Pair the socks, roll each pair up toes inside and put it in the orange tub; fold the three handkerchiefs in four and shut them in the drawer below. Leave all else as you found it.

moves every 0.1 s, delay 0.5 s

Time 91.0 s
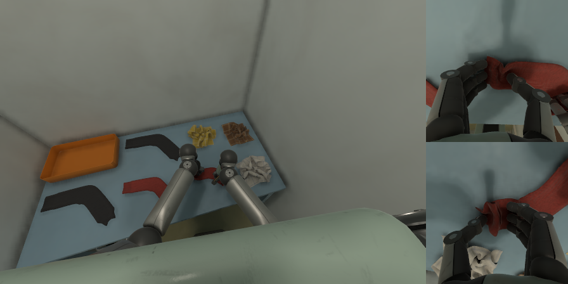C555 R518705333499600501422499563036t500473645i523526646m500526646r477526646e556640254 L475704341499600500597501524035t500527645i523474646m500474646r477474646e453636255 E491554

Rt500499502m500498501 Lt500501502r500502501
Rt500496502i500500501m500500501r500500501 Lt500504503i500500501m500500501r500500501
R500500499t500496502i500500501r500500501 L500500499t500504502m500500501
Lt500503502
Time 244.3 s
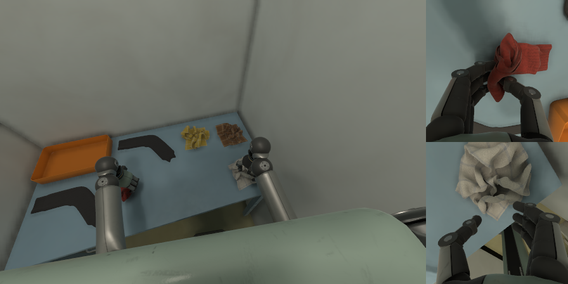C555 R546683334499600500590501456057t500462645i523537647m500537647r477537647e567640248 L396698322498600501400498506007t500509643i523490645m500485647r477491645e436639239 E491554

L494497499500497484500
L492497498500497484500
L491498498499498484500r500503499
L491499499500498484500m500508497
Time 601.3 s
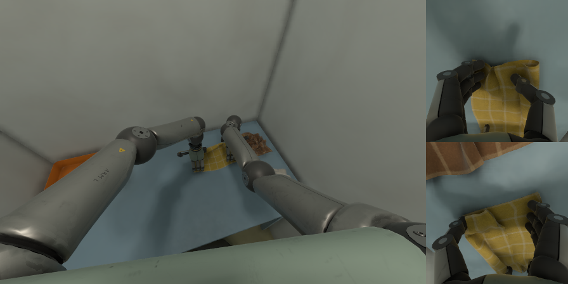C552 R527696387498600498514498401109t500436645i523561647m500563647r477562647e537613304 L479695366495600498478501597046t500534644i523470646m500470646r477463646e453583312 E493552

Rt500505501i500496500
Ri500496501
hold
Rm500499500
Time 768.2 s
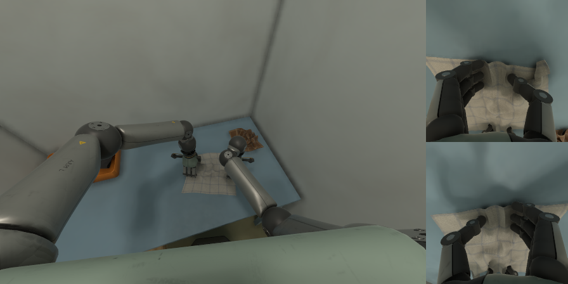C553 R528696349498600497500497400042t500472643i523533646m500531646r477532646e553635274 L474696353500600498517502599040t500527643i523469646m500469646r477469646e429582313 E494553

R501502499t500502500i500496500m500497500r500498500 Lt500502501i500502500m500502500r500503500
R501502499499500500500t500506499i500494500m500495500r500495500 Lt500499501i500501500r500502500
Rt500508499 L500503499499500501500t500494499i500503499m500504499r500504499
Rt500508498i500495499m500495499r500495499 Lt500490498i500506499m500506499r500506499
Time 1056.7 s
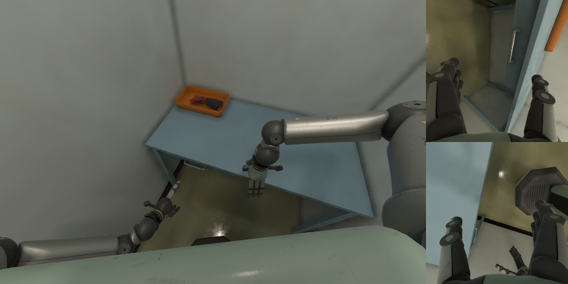C553 R546667327499600509505509401126t500424645i523574647m500574647r477574647e613566313 L456700317527562574521422558126t500576645i523426647m500426647r477426647e378608250 E494553

done
